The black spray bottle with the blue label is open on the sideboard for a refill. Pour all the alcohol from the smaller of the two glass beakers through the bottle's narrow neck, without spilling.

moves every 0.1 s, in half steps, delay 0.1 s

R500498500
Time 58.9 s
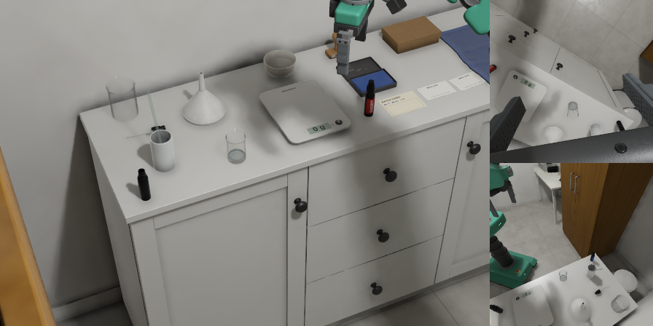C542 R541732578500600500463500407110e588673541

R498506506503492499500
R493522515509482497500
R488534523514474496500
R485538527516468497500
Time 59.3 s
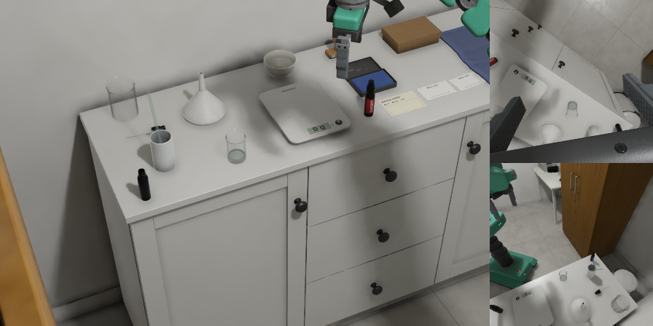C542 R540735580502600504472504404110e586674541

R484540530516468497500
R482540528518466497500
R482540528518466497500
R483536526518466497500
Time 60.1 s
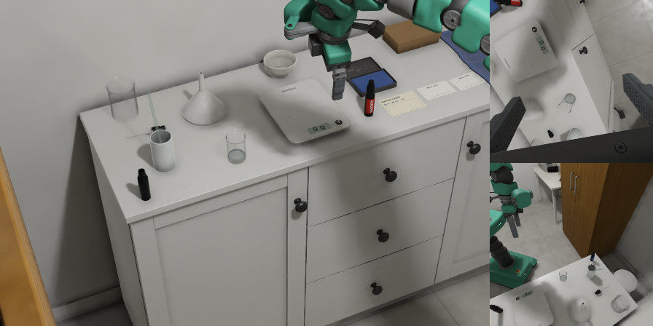C542 R532754592501596529522528406110e580680538

R479534525516466497500
R480536523518466497500
R480534523518466497500
R480532523515466499500
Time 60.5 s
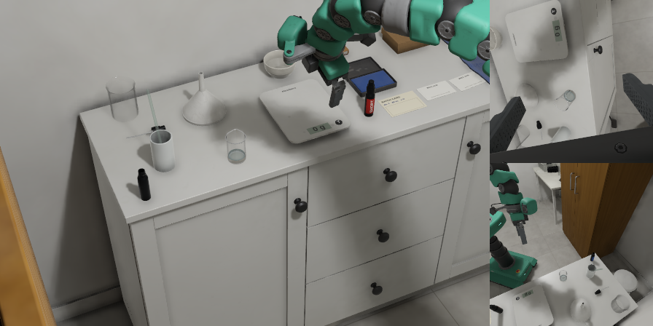C542 R528762598495592540546538419110e578684537

R480534523516466497500
R480532521518466497500
R479532518518466497500
R479532518516466497500
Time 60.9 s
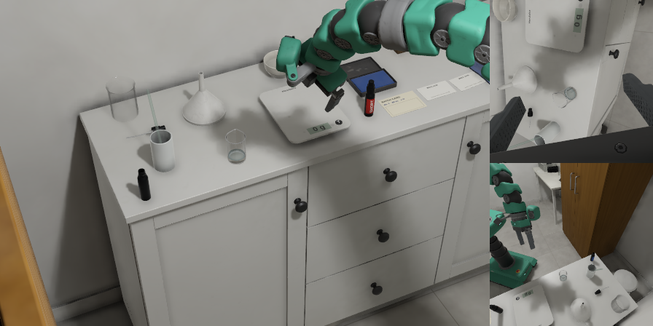C542 R523770603486587548566544439110e577688537

R477530518516466497500
R480530516516466497500
R480528515516466497500
R480526516516468497500
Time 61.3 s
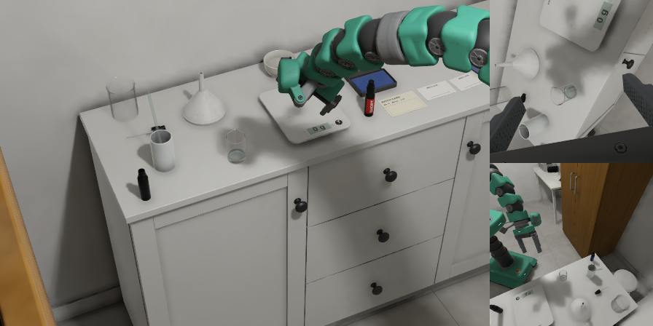C542 R518778606476581553580548464110e576693539

R480526516516468497500
R481528513516466497500
R479526512516466497500
R479524512515466499500
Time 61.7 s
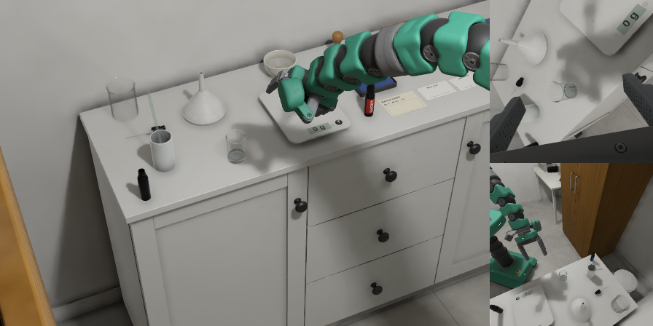C542 R514785610465576555588547491110e574698541

R481524513516466497500
R482524511516466497500
R480526510516466497500
R480526508516466497500
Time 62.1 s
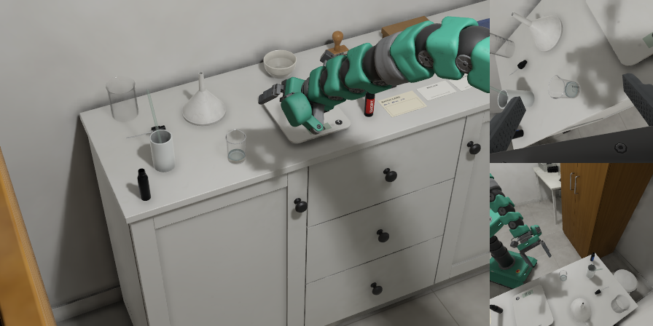C542 R509791613453570554588544519110e574704546

R480526508516468497500
R480524508516466497500
R483522507516466497500
R483520507516466497500
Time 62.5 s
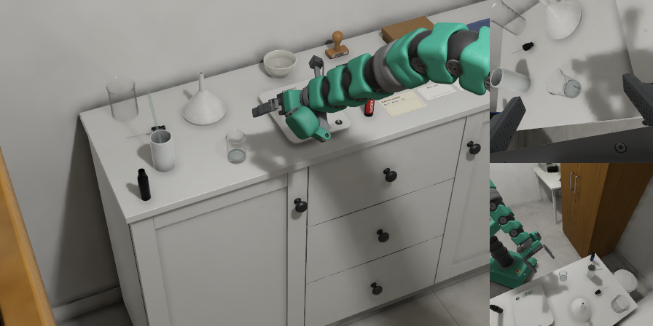C542 R504797614442566548581537546110e573710551

R481520506516466497500
R482522504516468497500
R482522503516466497500
R484522505516466497500
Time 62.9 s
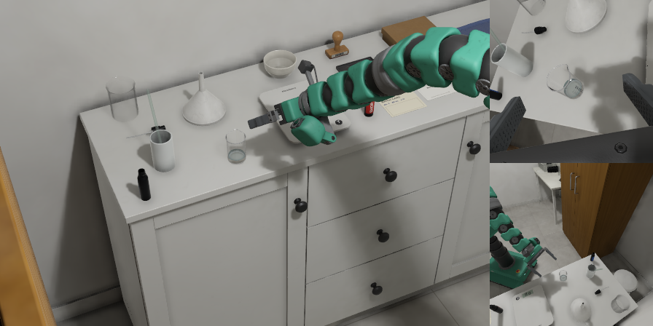C542 R500802615433562540567528569110e572717556

R482518504516466497500
R480516502516468497500
R482518503516468497500
R483518501516466497500
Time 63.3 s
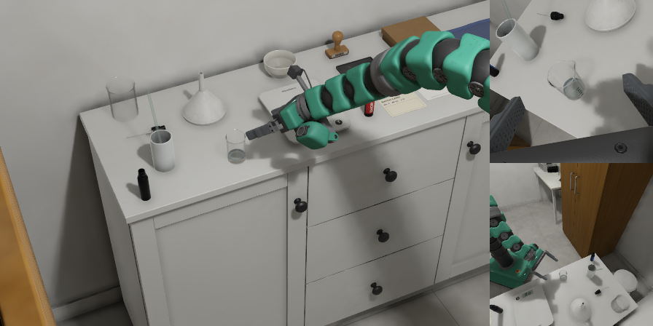C542 R496807616426560530548516586110e572723563

R485516501516466497500
R485514501516468497500
R487512500514474496500
R491512501509478497500
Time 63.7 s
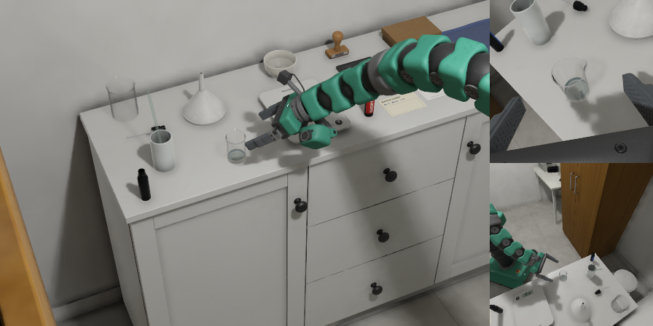C542 R492811616422560518525504597110e572730570

R494502500506486500500
R499498502
R501496498
R500496500500500500500
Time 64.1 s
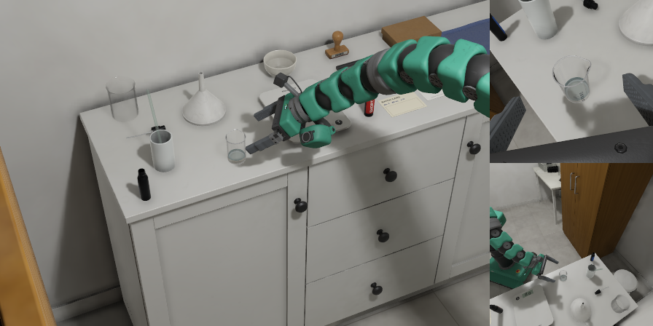C542 R491813616421560514517500599110e573733573

hold
R502498501500500500493
R494508500
R480526502500502500478
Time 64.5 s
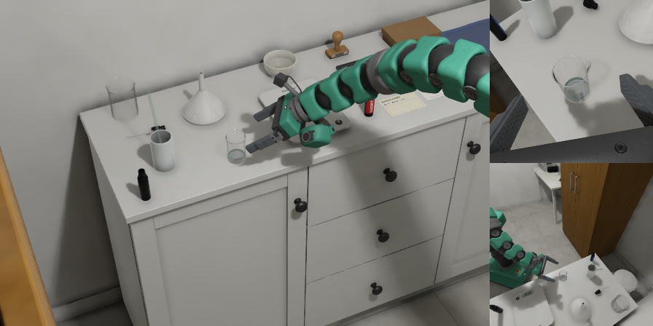C542 R491813617421560513517500599103e573733573

R467542504500504500500
R462552506500506500486
R460546506499508502500
R467534504
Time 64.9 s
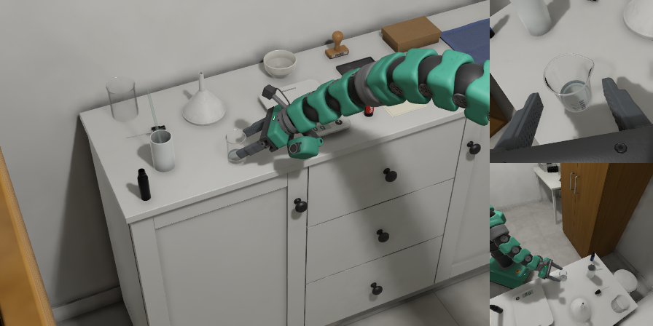C542 R483823618422561516520500598067e569742576

R475526506
R477518507502502501500
R485510501
R494504498
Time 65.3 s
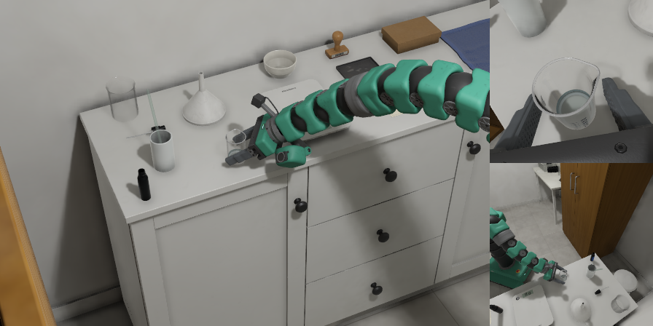C542 R477829619422560517521500598067e565750578

hold
R500498500500500500462
hold
hold
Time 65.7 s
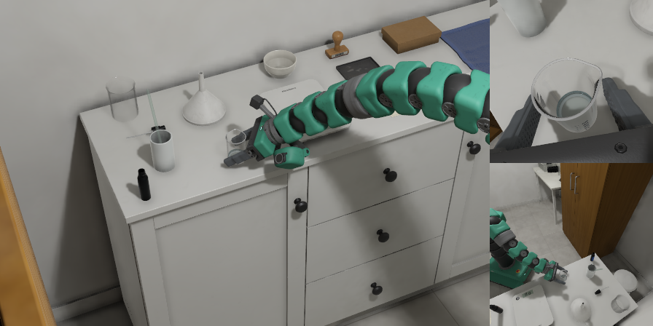C542 R477829619422560517522500598060e565751578

hold
R503496499
hold
hold
